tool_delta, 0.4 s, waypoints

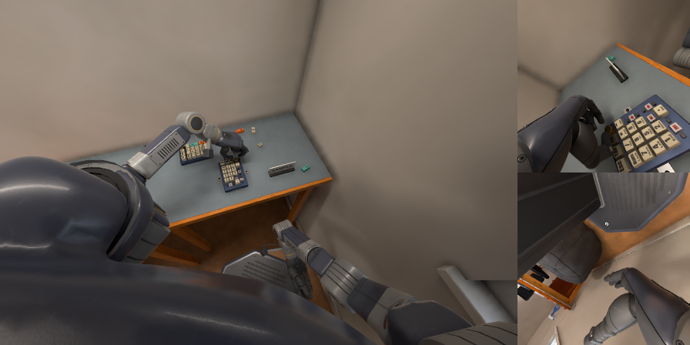R 167 782 -48, 34 -27 -90, 12 96 -24, 96, tips 15 -12 123, 21 106 124, 4 106 125, -13 107 122, -28 104 102. L -95 598 431, 0 100 0, -95 0 -30, 7, tips 18 -31 107, 18 -63 108, 6 -43 72, -10 -41 62, -22 -40 56. Base. Camera 1438, 0 86 52, 100 0 0

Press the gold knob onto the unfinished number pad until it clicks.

R500500500 L502499502500500500493t500496500i501508500m500499501r500500505l501501504 B500500500
